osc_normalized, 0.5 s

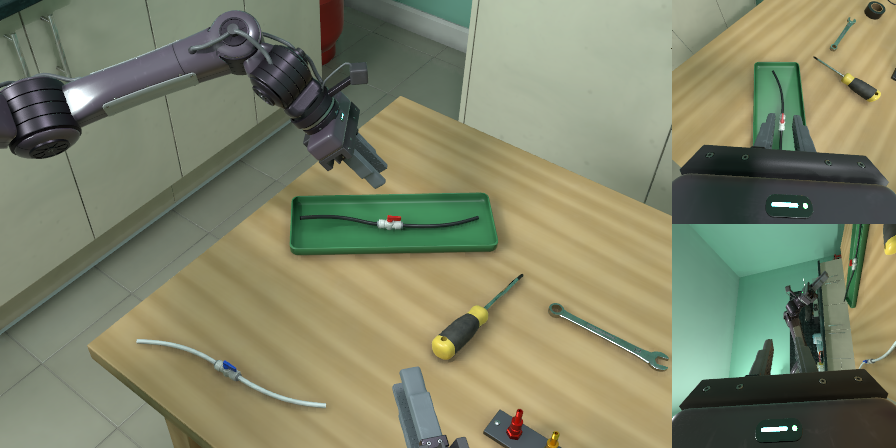R 664 -128 205, 1 97 24, -8 24 -97, 30. L 755 296 117, 60 -25 -76, -35 -93 2, 24. Camera 496 -546 885, 16 69 -71, 97 -24 -2

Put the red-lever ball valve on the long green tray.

done
